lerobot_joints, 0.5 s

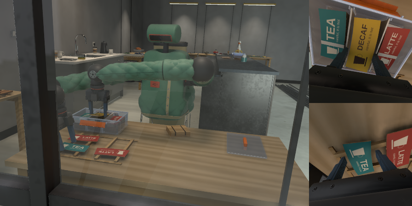R joints 80 44 -74 86 93 -88 132, 890 -252 826, 0 26 -97, -100 3 0, 79. L joints 102 6 -96 100 -76 84 -88, 619 -237 883, -6 0 -100, 0 100 0, 65. Torso joints 484. Base. Camera 1797 308 1271, -95 -20 -25, -22 97 4
{"right_j1.pos": 79.6, "right_j2.pos": 44.3, "right_j3.pos": -73.6, "right_j4.pos": 86.4, "right_j5.pos": 92.6, "right_j6.pos": -88.2, "right_j7.pos": 132.5, "right_grip.pos": 71, "left_j1.pos": 102.1, "left_j2.pos": 6.4, "left_j3.pos": -95.5, "left_j4.pos": 99.6, "left_j5.pos": -76.2, "left_j6.pos": 83.6, "left_j7.pos": -88.1, "left_grip.pos": 59, "t1.pos": 484.2, "forward.pos": 0.0, "left.pos": 0.0, "turn_left.pos": 0.0}

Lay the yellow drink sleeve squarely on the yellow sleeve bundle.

{"right_j1.pos": 79.3, "right_j2.pos": 44.3, "right_j3.pos": -73.6, "right_j4.pos": 86.4, "right_j5.pos": 92.5, "right_j6.pos": -88.0, "right_j7.pos": 132.4, "right_grip.pos": 55, "left_j1.pos": 101.8, "left_j2.pos": 6.3, "left_j3.pos": -95.8, "left_j4.pos": 99.4, "left_j5.pos": -76.4, "left_j6.pos": 83.5, "left_j7.pos": -88.1, "left_grip.pos": 73, "t1.pos": 484.2, "forward.pos": 0.0, "left.pos": 0.0, "turn_left.pos": 0.0}
